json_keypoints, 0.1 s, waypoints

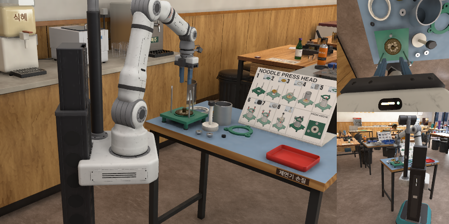R 333 367 212, -1 -1 -100, 67 -74 0, 36. Base. Camera 49 -1415 656, 11 94 -32, 99 -11 3
{"arm": {"points": [333.3, 367.6, 331.9, 313.7, 387.7, 211.9, 351.4, 346.0, 211.9]}, "base": [0.0, 0.0, 0.000]}

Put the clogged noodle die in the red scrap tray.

{"arm": {"points": [333.4, 367.4, 311.9, 313.6, 387.7, 191.9, 351.4, 346.0, 191.8]}, "base": [0.3, 0.0, 0.000]}
